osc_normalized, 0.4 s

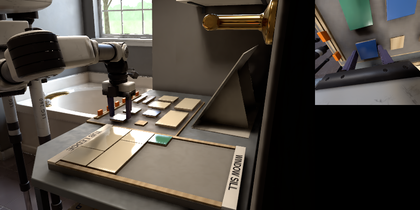R 462 270 35, 0 1 -100, 98 21 0, 59. Base. Camera 1070 -339 339, -56 77 -30, 81 58 0

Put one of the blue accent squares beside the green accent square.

[0.000, 0.000, -0.006, 0.000, 0.000, 0.000, 0.64, 0.000, 0.000, 0.000]
